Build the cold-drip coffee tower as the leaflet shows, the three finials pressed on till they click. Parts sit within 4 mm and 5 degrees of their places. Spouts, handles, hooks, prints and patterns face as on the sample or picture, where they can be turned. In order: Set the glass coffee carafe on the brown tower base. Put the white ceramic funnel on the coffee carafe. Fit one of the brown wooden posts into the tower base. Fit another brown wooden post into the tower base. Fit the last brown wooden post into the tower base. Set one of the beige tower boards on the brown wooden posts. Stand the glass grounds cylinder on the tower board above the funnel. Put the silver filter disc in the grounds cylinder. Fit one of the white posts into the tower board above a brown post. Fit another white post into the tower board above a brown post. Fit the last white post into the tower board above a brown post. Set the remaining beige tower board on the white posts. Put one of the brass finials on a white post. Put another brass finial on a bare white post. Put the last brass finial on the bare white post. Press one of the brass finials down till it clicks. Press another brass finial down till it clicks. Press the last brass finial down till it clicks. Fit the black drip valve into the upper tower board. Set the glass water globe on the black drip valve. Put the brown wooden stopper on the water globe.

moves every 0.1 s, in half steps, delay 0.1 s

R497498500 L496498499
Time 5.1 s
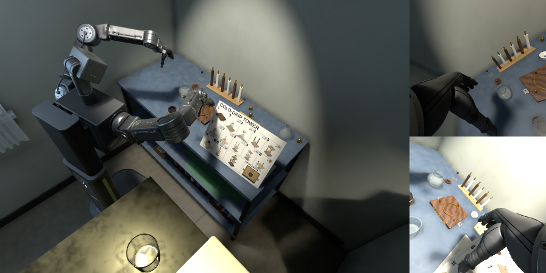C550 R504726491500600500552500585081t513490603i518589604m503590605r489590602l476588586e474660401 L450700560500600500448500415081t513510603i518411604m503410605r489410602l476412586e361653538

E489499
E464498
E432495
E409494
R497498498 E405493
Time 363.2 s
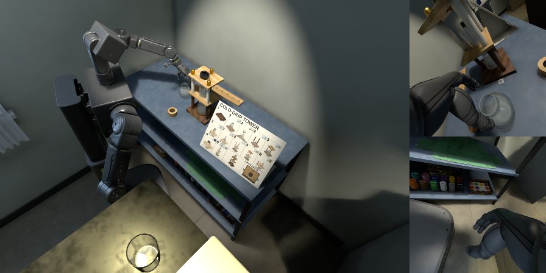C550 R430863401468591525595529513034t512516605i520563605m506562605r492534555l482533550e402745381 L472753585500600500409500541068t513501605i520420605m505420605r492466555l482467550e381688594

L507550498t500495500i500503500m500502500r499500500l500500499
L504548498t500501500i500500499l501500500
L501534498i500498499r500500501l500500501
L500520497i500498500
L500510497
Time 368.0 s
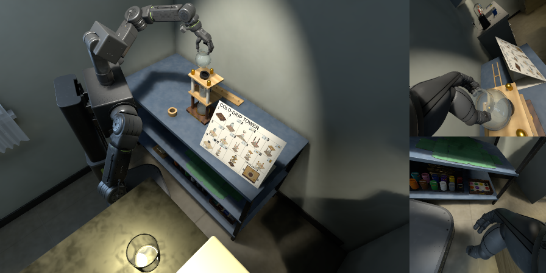C550 R430863401468591525595530513034t512516605i520563605m506562605r492534555l482533550e402745381 L503677545500600500405499531042t513490605i520435605m504436605r491464547l482465543e414651578

L499530494
L497516498
hold
hold
hold
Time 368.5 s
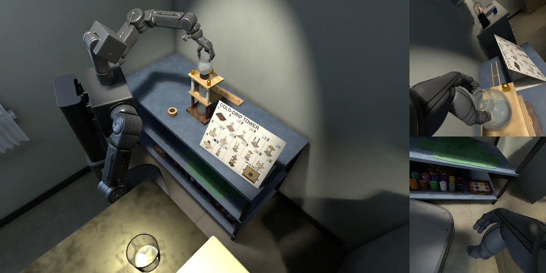C550 R430863401468591525595529513034t512516605i520563605m506562605r492534555l482533550e402745381 L504682544500600500405500531042t513490605i520435605m504436605r491464547l482465543e414653578

L497500500
hold
hold
hold
L501508498
L502516497501500498500t502463488i497521495m501520493r500499500
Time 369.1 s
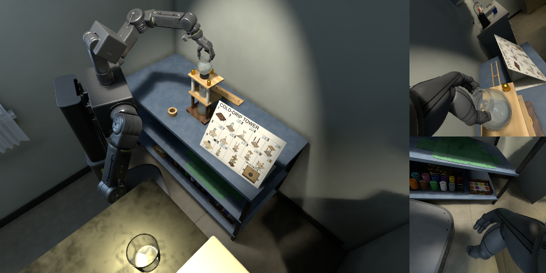C550 R430863401468591525595529513034t512516605i520563605m506562605r492534555l482533550e402745381 L504682544500600500405500531042t513490605i520435605m504436605r491464547l482465543e414653578

L502522497
L501526498
hold
hold
hold
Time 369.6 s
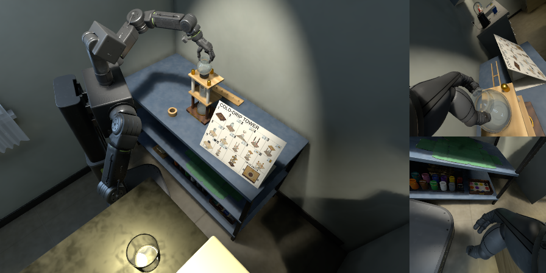C550 R429863401468591525595529513034t512516605i520563605m506562605r492534555l482533550e402745381 L504684543501600501405501531042t512490604i520436605m505436605r491464547l482465543e415653578

hold
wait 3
L500514507
L500506507
L501502506
L501498506
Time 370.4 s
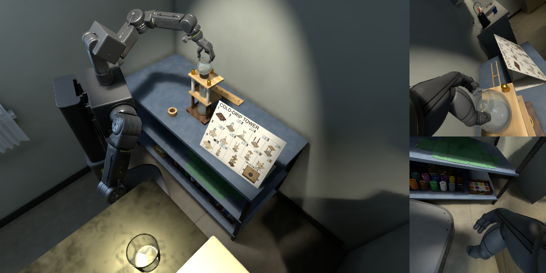C550 R430863401468591525595529513034t512516605i520563605m506562605r492534555l482533550e402745381 L504683543501600500405500531042t512491604i520436605m505436605r491464547l482465543e414653578

L500496503
hold
hold
hold
hold
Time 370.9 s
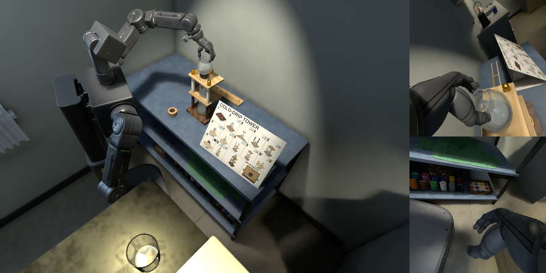C550 R430863401468591525595529513034t512516605i520563605m506562605r492534555l482533550e402745381 L505683544500600500405500531042t512491604i520436605m505436605r491464547l482465543e415653578

hold
L497498500
Lt504462488i498519495
hold
hold
hold
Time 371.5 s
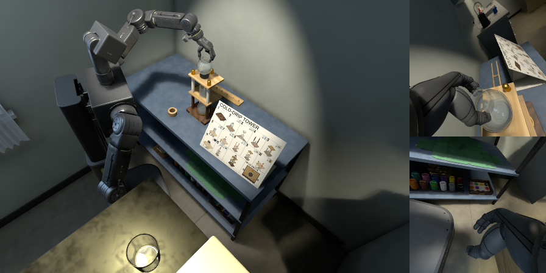C550 R430863401468591525595530513034t512516605i520563605m506562605r492534555l482533550e402745381 L505683544500600500405500531042t513491604i520436605m505436605r491464547l482465543e415653578

L498500499496500495500
L498502499493500492500
L498514499
L497526500
L499528502498500499500
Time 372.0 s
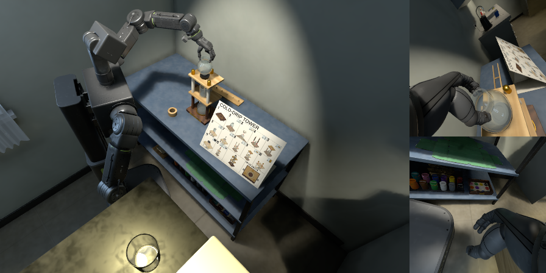C550 R430863401468591525595529513034t512516605i520563605m506562605r492534555l482533550e402745381 L505683543504600497405504531042t513491604i520436605m505436605r491464547l482465543e413655580

hold
hold
hold
hold
L501520506
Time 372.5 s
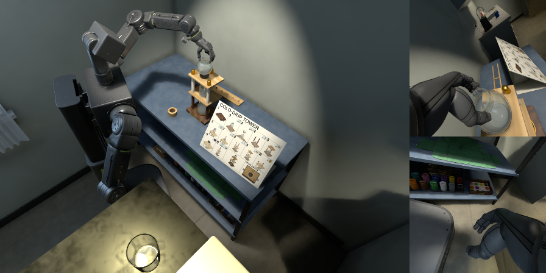C550 R429863401468591525595529513034t512516605i520563605m506562605r492534555l482533550e402745381 L505684543504600497405505531042t513490604i520436605m505436605r491464547l482465543e413655580

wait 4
L501514506
L501506506
L501502506
L502498504
L500496503
hold
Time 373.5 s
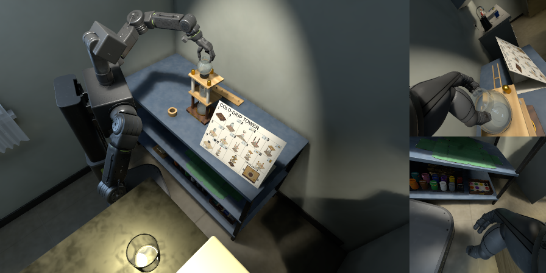C550 R430863401468591525595529513034t512516605i520563605m506562605r492534555l482533550e402745381 L505684544504600497405504531042t513490604i520436605m505436605r491464547l482465543e413655580

hold
hold
hold
hold
hold
L498498499
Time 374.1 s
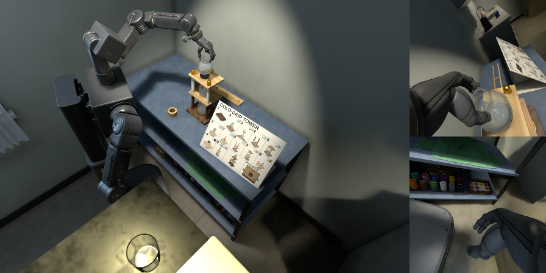C550 R430863401468591525595529513034t512516605i520563605m506562605r492534555l482533550e402745381 L505683544504600497405505531042t513491604i520436605m505436605r491464547l482465543e414655580

hold
hold
hold
L496498499
hold
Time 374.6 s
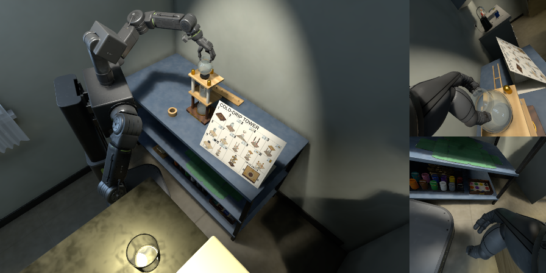C550 R430863401468591525595529513034t512516605i520563605m506562605r492534555l482533550e402745381 L505683544504600497405505531042t513491604i520436605m505436605r491464547l482465543e414655580

L496502499498500496500
L497506500495500494500
L497516500
L498526503498500496500
L499528502
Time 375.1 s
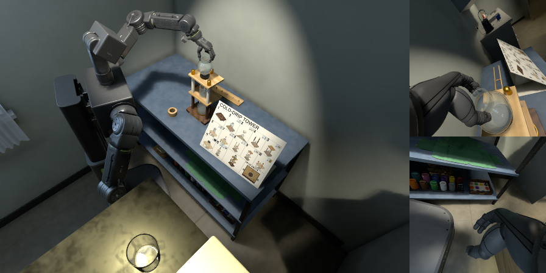C550 R430863401468591525595529513034t512516605i520563605m506562605r492534555l482533550e402745381 L505684544507600495405508530042t513491604i520436605m505436605r491464547l482465543e412656581

hold
hold
hold
hold
L502522507
hold
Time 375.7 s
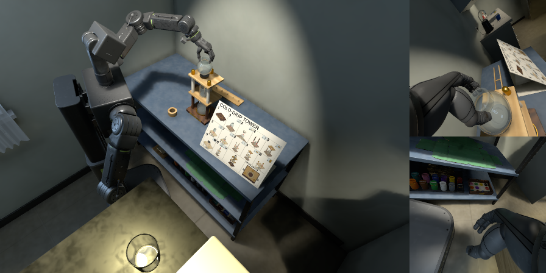C550 R429863401468591525595529513034t512516605i520563605m506562605r492534555l482533550e402745381 L504684543507600495405508530042t514490604i520435605m505436605r491464547l482465543e412656581

hold
L502510507500500503500
L501500508502500504500
L501488506505500506500e506484489
L498478503505500506500e505478486
L493468502505500506500
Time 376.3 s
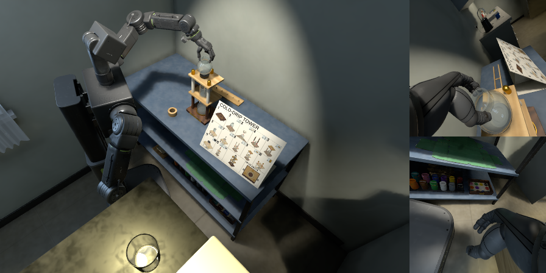C550 R430863401468591525595529513034t512516605i520563605m506562605r492534555l482533550e402745381 L505683544504600497405505531042t514490604i520436605m505436605r491464547l482465543e413654580

L490462507505500506500
L486470519504500505500
L481482536
L479492549
L478496553
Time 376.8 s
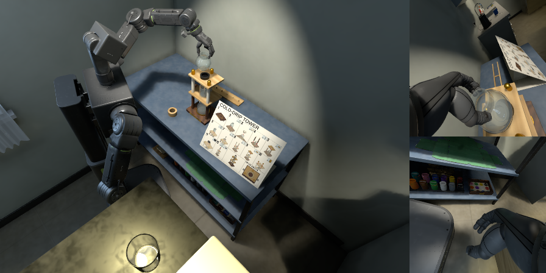C550 R430863401468591525595529513034t512516605i520563605m506562605r492534555l482533550e402745381 L503678547500600500405501530042t514490604i520436605m505436605r491464547l482465543e413652579

L479498549
L481498538
L486498525
L492498514
hold
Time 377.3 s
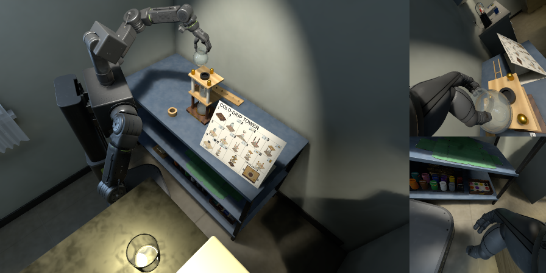C550 R430863401468591525595529513034t512516605i520563605m506562605r492534555l482533550e402745381 L499678556501600499405501531042t514490604i520436605m505436605r491464547l482465543e408655582

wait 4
L497498500
hold
hold
hold
L504500485498500499500e502494497
L510502470498500496500e506494495
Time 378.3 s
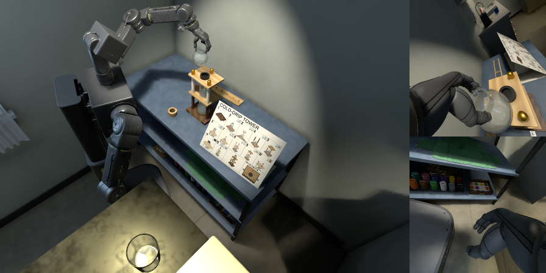C550 R430863401468591525595529513034t512516605i520563605m506562605r492534555l482533550e402745381 L499678557500600500405501530042t514490604i520436605m505436605r491464547l482465543e408655582

L516504455495500494500e510494493
L519506447494500491500
L521508446493500490500
L519512447494500491500
L513516462495500494500
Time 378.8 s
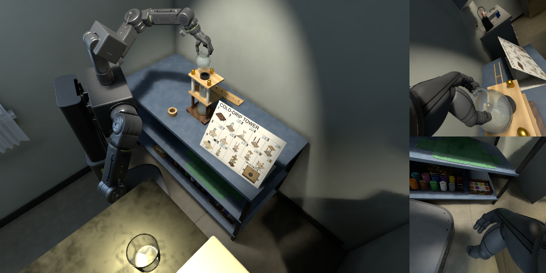C550 R430863401468591525595529513034t512516605i520563605m506562605r492534555l482533550e402745381 L503680548505600496405506530042t514491604i520436605m505436605r491464547l482465543e411654581

L507520478
L503516490
L500510497
L498504499
hold
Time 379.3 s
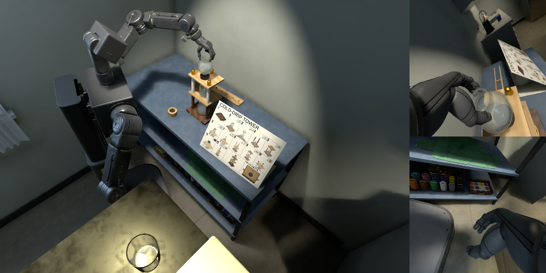C550 R430863401468591525595529513034t512516605i520563605m506562605r492534555l482533550e402745381 L505683544507600494405509530042t514491604i520436605m505436605r491464547l482465543e412656581

hold
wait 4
L497506498
L497514498
L496518499
L496516499
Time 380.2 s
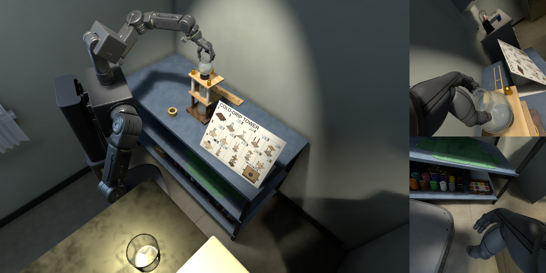C550 R430863401468591525595529513034t512516605i520563605m506562605r492534555l482533550e402745381 L505685544507600494405509530042t514491604i520436605m505436605r491464547l482465543e412657582

L497510500
hold
hold
hold
L497508498
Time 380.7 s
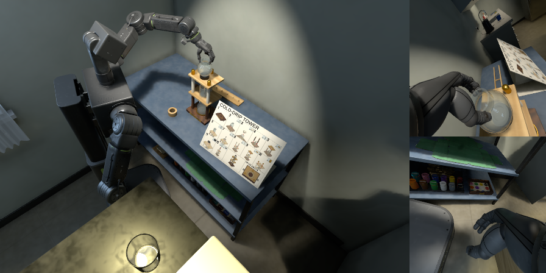C550 R430863401468591525595529513034t512516605i520563605m506562605r492534555l482533550e402745381 L505686544508600494405509530042t514490604i520436605m505436605r491464547l482465543e412657582

L497512498
L495518496
L497524498
L497526498e496504502
L497526500e496504502
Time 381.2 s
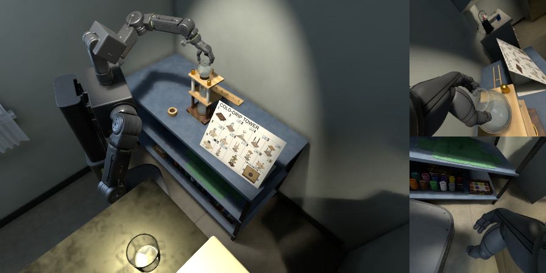C550 R430863401468591525595529513034t512516605i520563605m506562605r492534555l482533550e402745381 L505688543508600494405509530042t514490604i520436605m505436605r491464547l482465543e412658582

L497522500e499502502
hold
hold
hold
hold
L500514500
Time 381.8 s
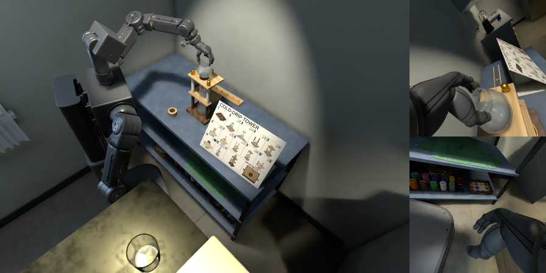C550 R429863401468591525595529513034t512516605i520563605m506562605r492534555l482533550e402745381 L504689543508599494405510530042t513490604i520436605m505436605r491464547l482465543e411658582

L500508500
L500502500
L500498500
hold
hold
hold
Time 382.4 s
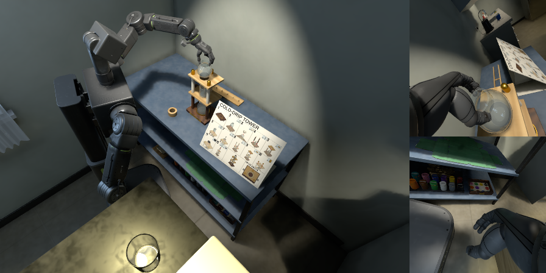C550 R430863401468591525595529513034t512516605i520563605m506562605r492534555l482533550e402745381 L505689544507600494405509530042t513491604i520436605m505436605r491464547l482465543e411657582

Lt502470494i499515497m500514496
Lt500490499i500505499m500505499
Lt500501500i500499500m500499500
Lt500501500i499498500
Lt500501500i499498500m500498500
L496500499t500501500i500498500m500498500
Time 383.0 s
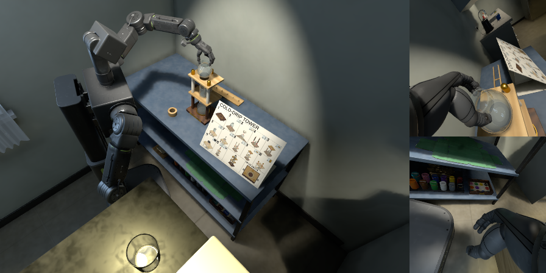C550 R430863401468591525595530513034t512516605i520563605m506562605r492534555l482533550e402745381 L505689543507600494405509530047t513493604i520434605m505434605r491464547l482465543e411657582

Lt500504499i500494500m500495500r500501501l500500501
Lt500507500i500490500m500488500r500500503
Li500491500r500501504l500502504
Lt500503501m500494500l500501503
Lr500503504l501501505
Lr500501504l501501503
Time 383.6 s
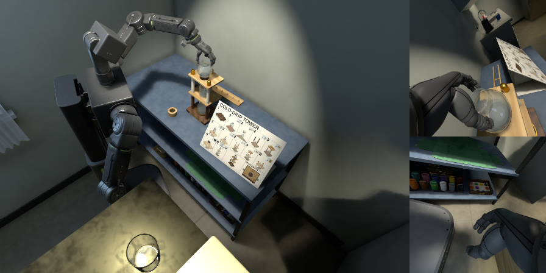C550 R430863401468591525595529513034t512516605i520563605m506562605r492534555l482533550e402745381 L504689543507600494405509530065t513500604i520423605m505422605r491465551l481466546e411657582

L498496499t500499500r500501503l501501503
L498480499
L497462500r500500501l500500501
L495446506
L491442518
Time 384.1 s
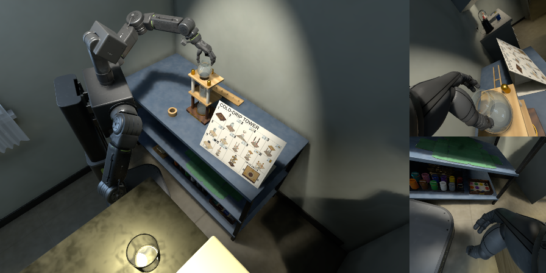C550 R430863401468591525595529513034t512516605i520563605m506562605r492534555l482533550e402745381 L505685544507600494405509530064t513499604i520423605m505423605r492466555l482467550e411656581

L485454551500498500500
L478468586502496501500e470500513
L472490614502494501500e459512522
L468506626502494501500e456520525
L464526628502492504500e460530527
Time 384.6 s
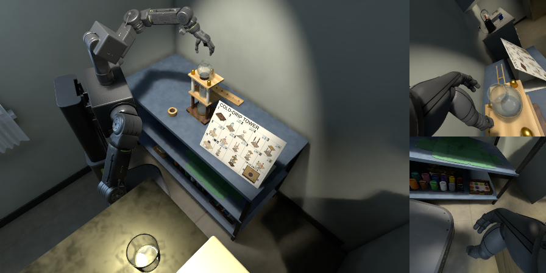C550 R430863401468591525595529513034t512516605i520563605m506562605r492534555l482533550e402745381 L501678558507600495404508528064t513499604i520423605m505423605r492466555l482467550e406657584

L466542627e461534526
L469558619503494502500
L471570613503494502500
L474584602503492502500
L475596594503492502500
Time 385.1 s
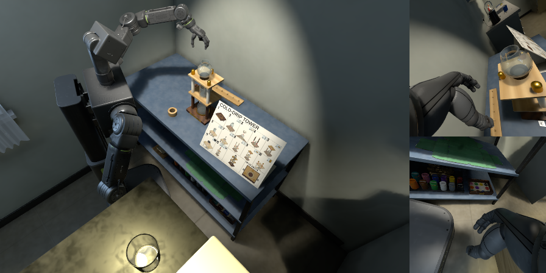C550 R430863401468591525595529513034t512516605i520563605m506562605r492534555l482533550e402745381 L495689584505600496403506524064t513499604i520423605m505423605r492466555l482467550e398665589

L477608580503492502500
L480614570503494502500e485546514
L484622558502494501500e487542510
L486626549502494501500
L487630540502492501500
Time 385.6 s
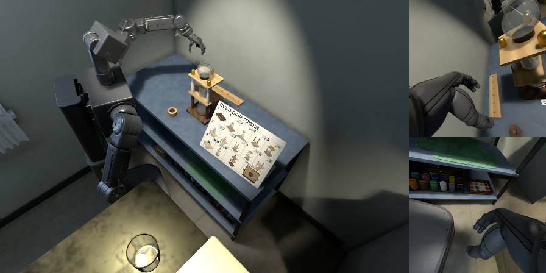C550 R430863401468591525595529513034t512516605i520563605m506562605r492534555l482533550e402745381 L491712600504600497402504519064t513499604i520423605m505423605r492466555l482467550e395675592

L491632533502492504500
L491634526
L493634522503494502500e513546500
L494636515503494502500e514544495
L496634512503492502500
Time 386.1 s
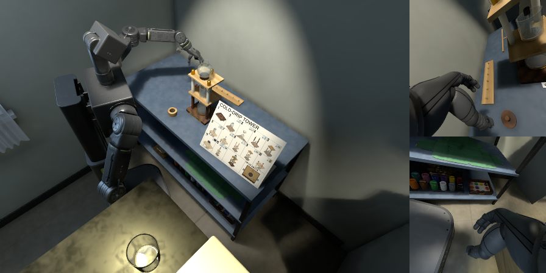C550 R430863401468591525595529513034t512516605i520563605m506562605r492534555l482533550e402745381 L490737606502600498401502515064t513499604i520423605m505423605r492466555l482467550e396683592

L495632506
L496624505502494501500
L497600500
L497572500502496501500
L498542499
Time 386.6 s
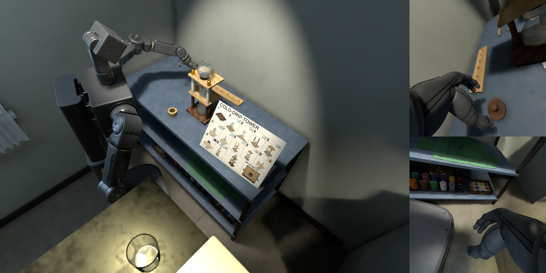C550 R430863401468591525595529513034t512516605i520563605m506562605r492534555l482533550e402745381 L489766608500600499401500511064t513499604i520423605m505423605r492466555l482467550e401696590

L498522499
hold
hold
hold
hold
hold
